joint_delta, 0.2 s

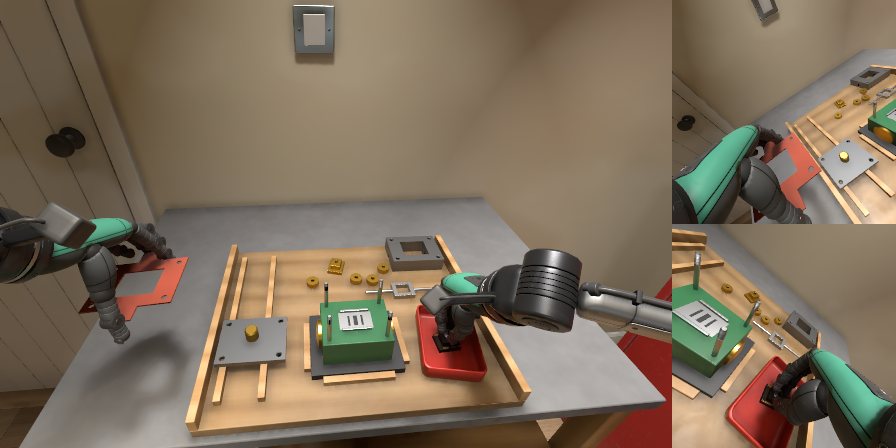R joints 68 72 -74 129 43 -67 64, 465 -219 55, 0 0 -100, 100 1 0, 5, tips 15 35 124, 24 55 126, 6 55 125, -10 41 59, -21 40 54. L joints 59 78 -45 133 64 -62 52, 466 201 178, 9 -20 -98, -99 12 -11, 96, tips 16 16 121, 21 -100 126, 5 -114 123, -12 -113 119, -28 -100 105. Torso joints 235. Base. Camera 152 -8 484, 82 -8 -57, -9 -100 1

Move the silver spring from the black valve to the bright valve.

R508502507504513492495495t501506499i499495498m500498499r500500500l500500500 L500500500500500500500497t497491502i500504501m501510502r500509503l500500500 B500500500
